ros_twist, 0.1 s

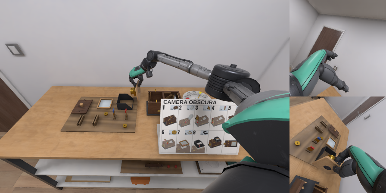R 629 -304 225, 15 -14 -98, 60 80 -2, 3, tips 16 36 124, 25 53 126, 6 53 125, -10 43 56, -22 42 51. L 382 460 681, 69 -71 -15, -69 -58 -43, 96, tips 15 12 123, 21 -106 124, 4 -106 125, -13 -107 122, -28 -104 102. Base. Head -30 41. Camera 77 -41 666, 65 -37 -66, -50 -87 0

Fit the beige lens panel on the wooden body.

right_twist: {linear: {x: -0.033, y: -0.095, z: 0.058}, angular: {x: 0.03, y: -0.02, z: 0.16}}
right_gripper: {position: 0.000}
right_thumb: {thumb_x: 0.000, thumb_y: 0.000, thumb_z: 0.000}
right_index: {index_x: 0.000, index_y: 0.000, index_z: 0.000}
right_middle: {middle_x: 0.000, middle_y: 0.000, middle_z: 0.000}
right_ring: {ring_x: 0.000, ring_y: 0.000, ring_z: 0.000}
right_little: {little_x: 0.000, little_y: 0.000, little_z: 0.000}
left_twist: {linear: {x: 0.000, y: 0.000, z: 0.000}, angular: {x: 0.00, y: 0.00, z: 0.00}}
left_gripper: {position: 0.096}
left_thumb: {thumb_x: 0.000, thumb_y: 0.000, thumb_z: 0.000}
left_index: {index_x: 0.000, index_y: 0.000, index_z: 0.000}
left_middle: {middle_x: 0.000, middle_y: 0.000, middle_z: 0.000}
left_ring: {ring_x: 0.000, ring_y: 0.000, ring_z: 0.000}
left_little: {little_x: 0.000, little_y: 0.000, little_z: 0.000}
cmd_vel: {linear: {x: 0.000, y: 0.000}, angular: {z: 0.00}}
head: {pan: 0.00, tilt: 0.00}
